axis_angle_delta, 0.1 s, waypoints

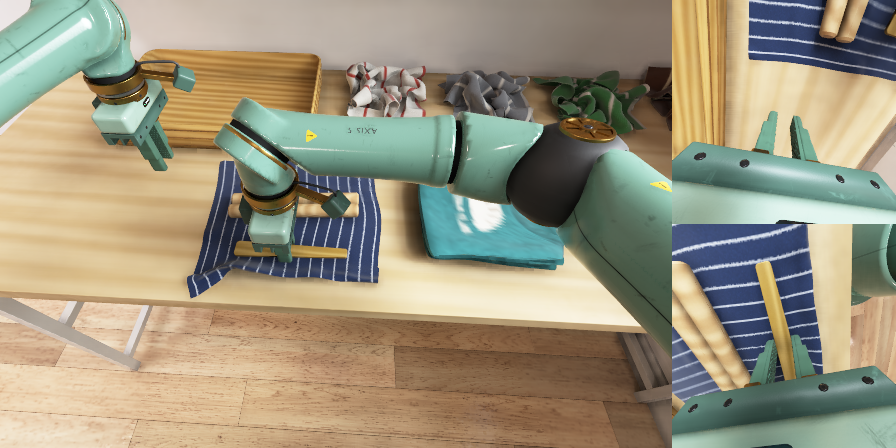R 461 96 796, -1 -1 -100, -100 1 1, 22. L 589 316 854, 0 1 -100, -100 0 0, 20. Base. Head 3 54. Camera 195 4 1237, 58 3 -81, 5 -100 0

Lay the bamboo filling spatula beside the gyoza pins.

right position: 0.1 0.0 1.6; rotation: 0.30 -0.95 -0.04 0.2; gripper: 1.8
left rotation: 0.34 0.94 -0.10 0.3
base: 0.0 0.0 0.0
head: 0.2 -0.1
